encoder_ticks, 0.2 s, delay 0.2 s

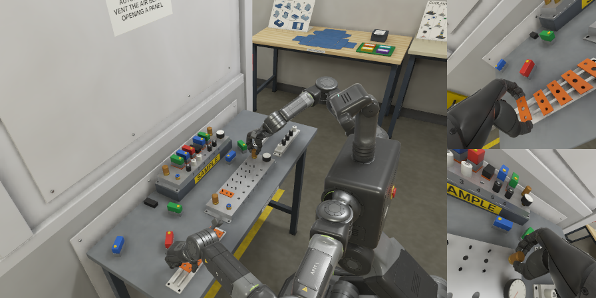R joints 112 42 -103 117 61 -85 97, 503 -164 68, 0 0 -100, 94 -33 0, 16, tips 16 31 124, 24 63 126, 6 62 125, -10 43 56, -22 41 51. L joints 91 95 -84 115 76 -55 24, 431 457 43, 0 -1 -100, -100 -1 0, 54, tips 14 -12 124, 24 -81 126, 6 -81 125, -10 -43 56, -22 -42 50. Torso joints 214. Base. Camera -56 893 970, 46 -66 -60, -84 -53 -6
3319,2527,876,3380,2747,1080,3147,16,16,31,124,24,63,126,6,62,125,-10,43,56,-22,41,51,3082,3133,1088,3351,2916,1423,2324,54,14,-12,124,24,-81,126,6,-81,125,-10,-43,56,-22,-42,50,214,0,0,2048

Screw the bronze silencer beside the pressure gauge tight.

3365,2365,812,3237,2921,883,3555,2,16,43,120,22,56,123,6,58,123,-10,43,56,-21,41,51,3086,3135,1093,3354,2918,1417,2325,38,16,-24,123,24,-74,125,6,-76,124,-10,-43,56,-21,-41,51,212,0,0,2048
